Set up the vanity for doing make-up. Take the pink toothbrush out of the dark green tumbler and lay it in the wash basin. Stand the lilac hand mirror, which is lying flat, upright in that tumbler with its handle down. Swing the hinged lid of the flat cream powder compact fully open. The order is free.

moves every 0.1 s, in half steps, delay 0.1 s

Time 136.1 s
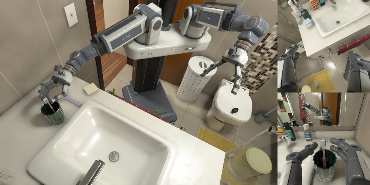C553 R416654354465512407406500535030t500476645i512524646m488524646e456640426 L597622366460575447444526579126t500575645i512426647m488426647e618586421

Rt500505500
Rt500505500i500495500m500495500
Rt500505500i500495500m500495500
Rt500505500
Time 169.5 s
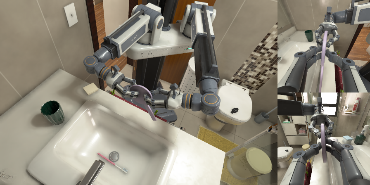C553 R512642361586512450451492413001t500490645i512509647m488509646e474631411 L524639354412534533538509592002t500510645i512492647m488491646e581619359

Lt500502500i500498500m500498500
Lt500503500i500497500m500497500
Lt500503499i500496499m500496499
Lt500512500i500487500m500488500
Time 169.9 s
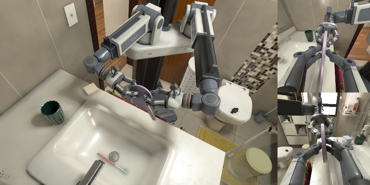C553 R512642361586512450451492413001t500490645i512509647m488509646e474631411 L524639354412534533538509592007t500513645i512489647m488489647e581618359

Lt500520500i500480500m500481500
Li500481500m500482500
hold
Lm500494500
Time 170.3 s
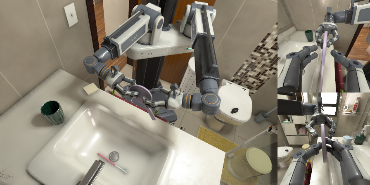C553 R512643361586512450451492413001t500490645i512509647m488509646e474631411 L524639354412534533538509592044t500532645i512470647m488471647e581618359

hold
hold
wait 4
L512494499
L525488494
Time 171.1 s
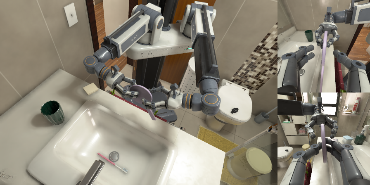C553 R512642361586512450451492413001t500490645i512509647m488509646e474631411 L525639354412534533538509592050t500534645i512467646m488467647e582618359

L544478485
R500496500501500502500 L560470480
R490492500507502502500 L566464478
R473486500514508505500 L562462479
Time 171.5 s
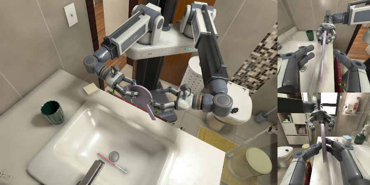C553 R511642360586513450451493413001t500490645i512509647m488509646e474630411 L534635351412534533538509592050t500534645i512467646m488467647e588615356

R446474498527516510500 L547468486
R422464495540522513500 L531478492
R405456493546530516500 L515488497
R398454490546536516500
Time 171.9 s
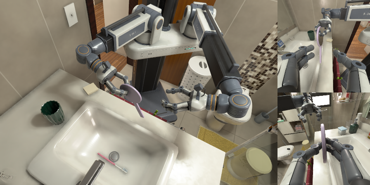C553 R496637359576535444438510422001t500491645i512509647m488509646e466615412 L542629348412534533538509592050t500534645i512467646m488467647e597610352

R397454492543542518500t500530481i500474485m500475486 L502496503
R397454492540546517500
R398454490536550515500
R398456490531554515500
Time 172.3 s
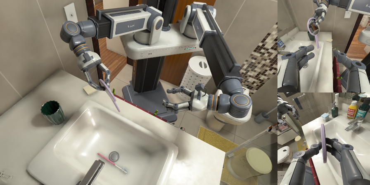C553 R473628356551560438415521451001t500490645i512509647m488509646e459597412 L543629348412534533538509592050t500534645i512467646m488467647e597610352

R398456490525558514500 L501498502
R398458490521560515500
R400462492515560517500
R399466495510560517500
